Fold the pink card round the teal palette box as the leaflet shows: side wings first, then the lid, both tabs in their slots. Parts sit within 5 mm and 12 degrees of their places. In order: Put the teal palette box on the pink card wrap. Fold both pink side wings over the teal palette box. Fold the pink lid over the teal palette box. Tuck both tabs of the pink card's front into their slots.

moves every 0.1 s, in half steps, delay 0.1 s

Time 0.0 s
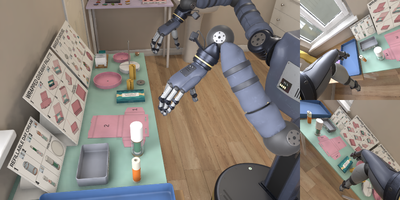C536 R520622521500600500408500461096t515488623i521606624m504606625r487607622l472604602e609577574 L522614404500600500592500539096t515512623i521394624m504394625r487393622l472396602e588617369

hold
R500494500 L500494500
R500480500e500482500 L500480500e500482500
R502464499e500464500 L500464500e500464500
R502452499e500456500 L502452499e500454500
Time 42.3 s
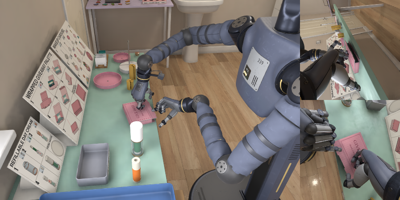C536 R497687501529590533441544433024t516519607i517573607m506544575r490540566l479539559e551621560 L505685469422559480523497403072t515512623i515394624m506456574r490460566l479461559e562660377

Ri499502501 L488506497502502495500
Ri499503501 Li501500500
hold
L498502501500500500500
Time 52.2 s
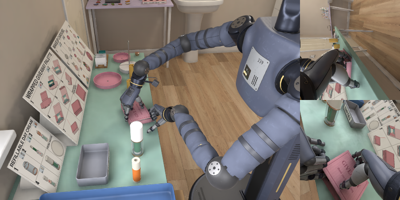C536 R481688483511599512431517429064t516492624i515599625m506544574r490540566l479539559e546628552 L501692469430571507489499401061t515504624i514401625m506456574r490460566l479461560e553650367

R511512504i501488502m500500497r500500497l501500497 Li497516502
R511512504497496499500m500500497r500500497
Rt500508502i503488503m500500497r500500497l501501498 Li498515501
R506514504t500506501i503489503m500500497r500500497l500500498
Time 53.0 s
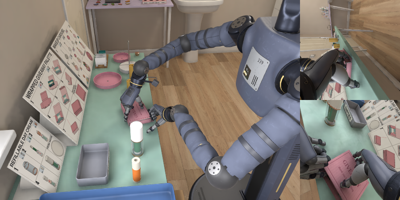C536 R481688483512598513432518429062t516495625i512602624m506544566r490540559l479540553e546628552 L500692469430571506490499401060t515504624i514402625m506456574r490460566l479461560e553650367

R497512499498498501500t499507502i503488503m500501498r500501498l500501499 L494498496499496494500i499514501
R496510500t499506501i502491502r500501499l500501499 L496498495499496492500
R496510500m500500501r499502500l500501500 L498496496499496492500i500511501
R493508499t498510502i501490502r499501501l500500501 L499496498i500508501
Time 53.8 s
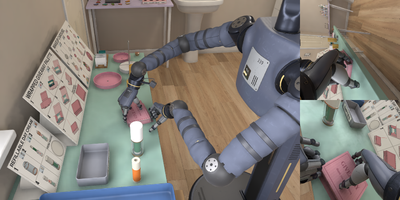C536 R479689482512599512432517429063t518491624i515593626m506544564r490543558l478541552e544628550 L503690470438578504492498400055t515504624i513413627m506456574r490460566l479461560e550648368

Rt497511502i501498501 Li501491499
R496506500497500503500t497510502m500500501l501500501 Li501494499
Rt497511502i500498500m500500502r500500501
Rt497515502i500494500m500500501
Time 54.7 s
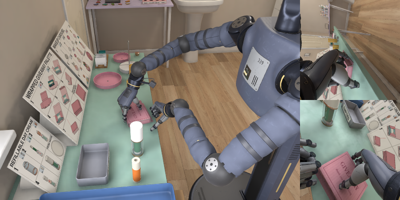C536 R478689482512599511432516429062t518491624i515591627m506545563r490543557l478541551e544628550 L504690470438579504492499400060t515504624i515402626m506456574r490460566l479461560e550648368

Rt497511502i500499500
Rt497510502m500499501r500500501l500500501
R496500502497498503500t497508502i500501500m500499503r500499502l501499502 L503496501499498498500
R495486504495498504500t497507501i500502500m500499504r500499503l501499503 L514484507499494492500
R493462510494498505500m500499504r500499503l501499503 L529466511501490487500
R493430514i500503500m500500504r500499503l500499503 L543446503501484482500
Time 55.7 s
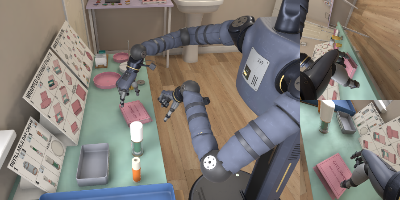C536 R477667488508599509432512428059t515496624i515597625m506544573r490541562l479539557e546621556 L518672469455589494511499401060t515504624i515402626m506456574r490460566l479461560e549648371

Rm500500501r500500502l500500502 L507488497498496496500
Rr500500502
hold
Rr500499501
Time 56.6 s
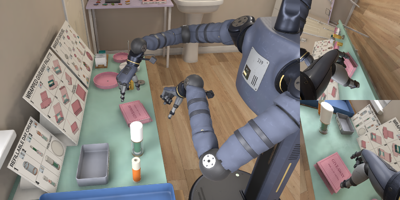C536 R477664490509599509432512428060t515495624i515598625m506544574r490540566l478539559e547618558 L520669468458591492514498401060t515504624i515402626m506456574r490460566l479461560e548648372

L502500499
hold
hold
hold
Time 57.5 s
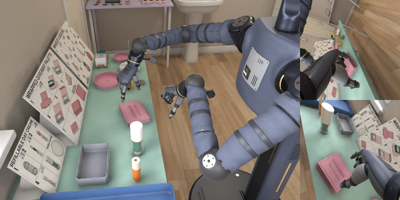C536 R478664490509599509432512428060t515495624i515598625m506544574r490540566l478539559e547618558 L521669468458591492514498401060t515504624i515402626m506456574r490460566l479461560e549648372

done
